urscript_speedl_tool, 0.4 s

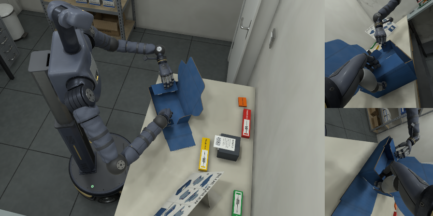R 51 1374 898, 48 87 13, -27 0 96, 0, tips 16 41 124, 17 52 125, 7 43 67, -10 40 60, -21 40 54. L 27 1355 1159, 11 91 -39, -25 41 88, 51, tips 15 -14 124, 21 -79 125, 4 -81 125, -12 -77 121, -28 -76 109. Base. Camera 1437, 1 81 59, 100 -1 0

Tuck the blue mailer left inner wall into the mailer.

speedl(in_tool([0.000, 0.000, 0.003, 0.00, 0.00, 0.00]), a=5) # right
rq_move(254) # right
set_thumb([0.000, 0.000, 0.000]) # right
set_index([0.000, 0.000, 0.000]) # right
set_middle([0.000, 0.000, -0.005]) # right
set_ring([0.000, 0.002, -0.004]) # right
set_little([-0.001, 0.002, -0.003]) # right
speedl(in_tool([0.002, -0.001, 0.003, -0.02, 0.00, 0.00]), a=5) # left
rq_move(125) # left
set_thumb([0.000, 0.000, 0.000]) # left
set_index([0.000, 0.000, 0.000]) # left
set_middle([0.000, 0.000, 0.000]) # left
set_ring([0.000, 0.000, 0.000]) # left
set_little([0.000, 0.000, 0.000]) # left
set_base([0.000, 0.000, 0.000])
